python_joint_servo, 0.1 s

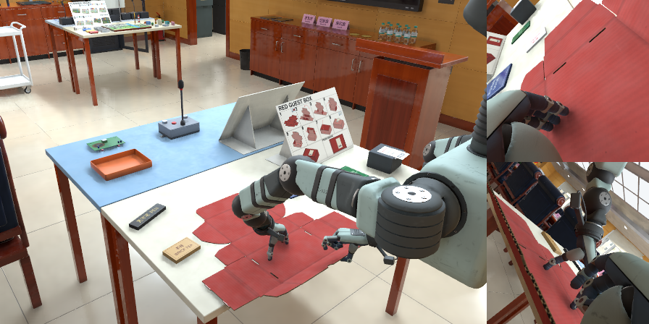R joints 63 36 37 115 -61 32 -129, 378 -44 831, 38 33 -86, 67 55 51, 32, tips 14 8 92, 13 68 92, 5 37 62, -9 34 55. L joints 85 -12 -22 50 -55 -6 -34, 528 29 796, -9 -4 -100, -27 96 -2, 81, tips 13 7 103, 18 -88 104, 1 -91 105, -11 -89 102. Torso joints 797. Base. Camera -193 806 1629, 67 -59 -45, -65 -76 2
right.servo_j([1.104, 0.627, 0.645, 2.009, -1.068, 0.554, -2.245])
right.gripper.move(0.032)
right.move_thumb(0.014, 0.008, 0.092)
right.move_index(0.013, 0.068, 0.092)
right.move_middle(0.005, 0.037, 0.062)
right.move_ring(-0.009, 0.034, 0.055)
left.servo_j([1.475, -0.212, -0.389, 0.865, -0.962, -0.100, -0.593])
left.gripper.move(0.081)
left.move_thumb(0.013, 0.007, 0.103)
left.move_index(0.018, -0.088, 0.104)
left.move_middle(0.001, -0.091, 0.105)
left.move_ring(-0.011, -0.089, 0.102)
torso.move(0.797)
base.move(0.000, 0.000, 0.000)

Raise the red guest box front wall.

right.servo_j([1.240, 0.645, 0.662, 2.031, -0.912, 0.597, -2.101])
right.gripper.move(0.029)
right.move_thumb(0.013, 0.011, 0.091)
right.move_middle(0.005, 0.037, 0.063)
right.move_ring(-0.009, 0.034, 0.056)
left.servo_j([1.448, -0.205, -0.384, 0.832, -0.951, -0.122, -0.580])
left.gripper.move(0.080)
left.move_thumb(0.013, 0.004, 0.104)
left.move_index(0.018, -0.087, 0.105)
left.move_middle(0.001, -0.089, 0.106)
left.move_ring(-0.011, -0.088, 0.102)
torso.move(0.796)
